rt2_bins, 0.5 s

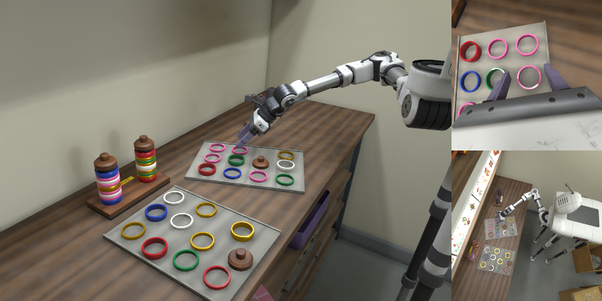R 781 3 56, 55 32 -77, 49 -87 -1, 69. Base. Camera 241 943 588, 48 -74 -47, -83 -55 3

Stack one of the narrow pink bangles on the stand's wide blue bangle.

0 128 128 105 128 128 128 95 128 128 128
